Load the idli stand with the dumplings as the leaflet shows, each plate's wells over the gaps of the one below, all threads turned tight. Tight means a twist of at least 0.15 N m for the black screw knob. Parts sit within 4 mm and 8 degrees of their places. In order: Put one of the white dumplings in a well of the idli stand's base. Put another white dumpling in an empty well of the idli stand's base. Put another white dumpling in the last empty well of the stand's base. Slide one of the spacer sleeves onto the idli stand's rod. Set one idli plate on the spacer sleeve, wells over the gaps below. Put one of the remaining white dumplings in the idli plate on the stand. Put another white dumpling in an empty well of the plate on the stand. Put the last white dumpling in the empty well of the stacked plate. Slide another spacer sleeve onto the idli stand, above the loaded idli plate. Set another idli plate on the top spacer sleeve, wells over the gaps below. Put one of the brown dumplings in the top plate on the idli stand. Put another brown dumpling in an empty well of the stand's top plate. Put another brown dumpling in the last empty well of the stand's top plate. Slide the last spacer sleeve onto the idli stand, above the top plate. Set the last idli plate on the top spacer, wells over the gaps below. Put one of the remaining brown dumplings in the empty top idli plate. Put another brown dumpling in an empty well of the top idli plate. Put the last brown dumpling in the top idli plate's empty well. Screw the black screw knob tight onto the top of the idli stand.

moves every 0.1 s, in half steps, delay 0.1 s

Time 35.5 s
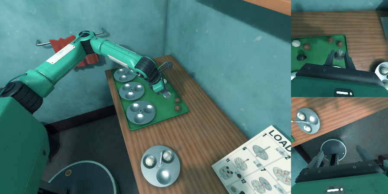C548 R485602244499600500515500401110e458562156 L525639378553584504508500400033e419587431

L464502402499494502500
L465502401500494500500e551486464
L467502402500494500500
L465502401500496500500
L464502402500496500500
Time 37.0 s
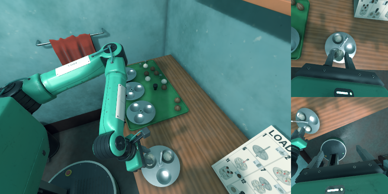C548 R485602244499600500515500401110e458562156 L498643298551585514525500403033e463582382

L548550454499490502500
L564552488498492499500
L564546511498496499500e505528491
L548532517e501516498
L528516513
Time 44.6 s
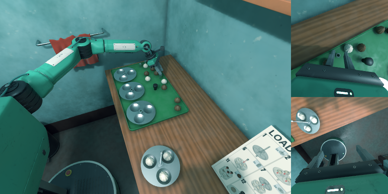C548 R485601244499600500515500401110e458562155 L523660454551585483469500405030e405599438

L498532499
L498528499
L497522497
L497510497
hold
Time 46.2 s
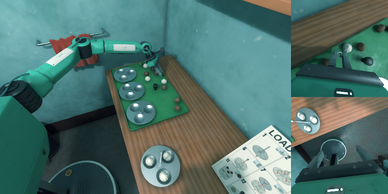C548 R485601244499600500515500401110e458562155 L523659451550585483467500406017e405598439

L490456409500510500500
L489468397500510500500
L488472396498510499500
L488472396498510499500
L488472396499510502500e505482497
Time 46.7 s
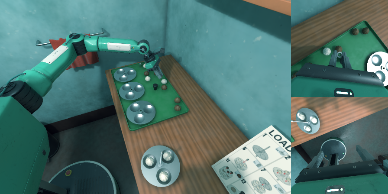C548 R485601244499600500515500401110e458562156 L520648427549585478459500409017e399594440

L490472396499510502500
L490474396500510500500
L488474396500512500500
L488474396500512500500
L489474397500510500500
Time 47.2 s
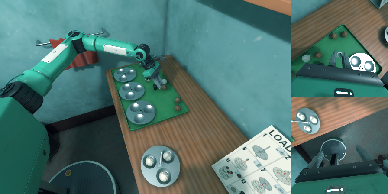C548 R485601244499600500515500401110e458562156 L517641399546585474450500413017e401590439

L489472397500510500500e531478487
L489472397500510500500
L486474398500510500500
L486476398499510502500
L489474397498510499500
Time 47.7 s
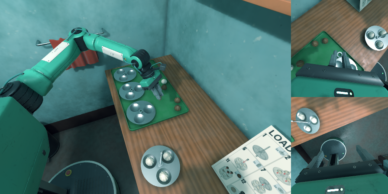C548 R485602244499600500515500401110e458562156 L514635371543585470442500418017e409585436

L489474397498510499500e550474471
L489472397500510500500
L488472399500510500500
L486476398500510500500
L488474399500510500500e556476458
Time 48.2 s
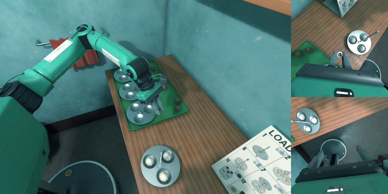C548 R485602244499600500515500401110e458562156 L511628343540585466435500424017e421579429

L489474397500510500500e555470452
L489472397498510499500e553468448
L488474399498510499500
L487474403500510500500
L489480413500508500500
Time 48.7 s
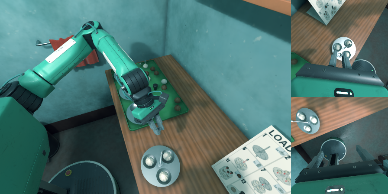C548 R485602244499600500515500401110e458562156 L509622315537585462428500431017e436571416

L492498438
L494514466498504499500
L497512487
L498504499
hold
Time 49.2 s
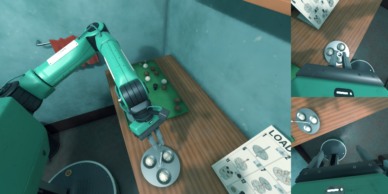C548 R485602244499600500515500401110e458562155 L508622303535585460425500434017e444569407

hold
hold
hold
L497500503
L496500505
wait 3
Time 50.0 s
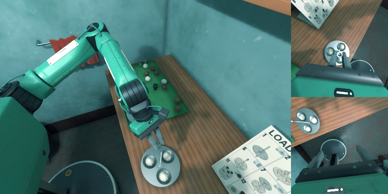C548 R485602244499600500515500401110e458562155 L507623303535585460425500433017e444569408

L498498499
L501500496
L504500495
L505500494
L505500494
L505500494
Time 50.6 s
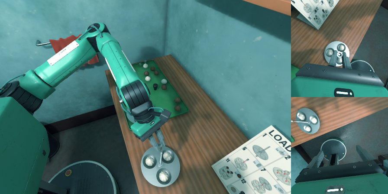C548 R485602244499600500515500401110e458562155 L509623302535585460425500434017e445570406

L505500494
L504502493
L502502494
L501504498
L500508500
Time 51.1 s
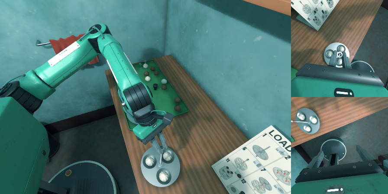C548 R485602244499600500515500401110e458562155 L510624300535585460425500434017e446570404

L499508502
L497508500
L497508500
L497506500
hold
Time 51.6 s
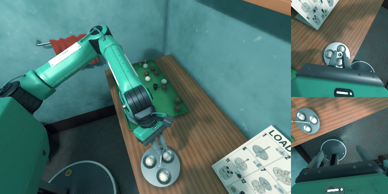C548 R485602244499600500515500401110e458562155 L510627300535585460425500433017e447571404

hold
hold
L497518500e504506498
L497540500e507514498
L497554500e510524498
L499560502e511528496
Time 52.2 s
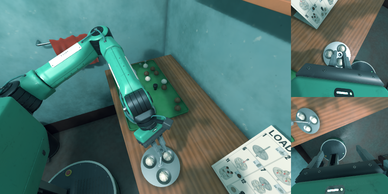C548 R485602244499600500515500401110e458562155 L510631300535585460425500433017e448573404

L499560502
L497562500
L497562500
L497562500
L499554502
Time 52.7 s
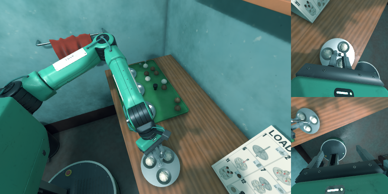C548 R485602244499600500515500401110e458562155 L510649300535585460425500434017e450581404

L499542502
L497530500e508512491
L497522500500500500511e506506492
Le504504495
L497502500
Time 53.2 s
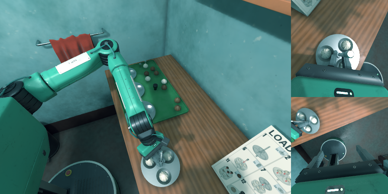C548 R485602244499600500515500401110e458562156 L511660300535585460425500434019e452586403

hold
L495496503
L484486516
L475476534500498500508
L466474563500488500500
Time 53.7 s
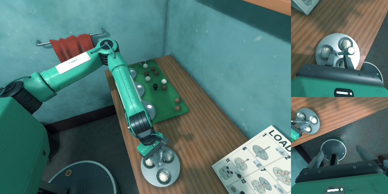C548 R485602244499600500515500401110e458562155 L509660301535585460425500434028e451586404

L464478587500478500500
L467486602500474500500e430494569
L470494608500472500500e425496565
L473496608500472500500
L473498608502472501500
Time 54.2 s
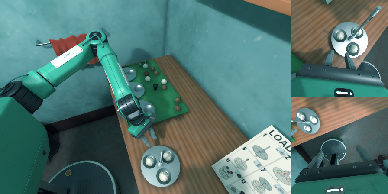C548 R485602244499600500515500401110e458562155 L501655325542585468439500421036e434584421

L472496609502472501500e416510555
L470496608500472500500e413510548
L471496606500472500500e413510542
L471498606500472500500e408514538
L473498605500472500500e413516529
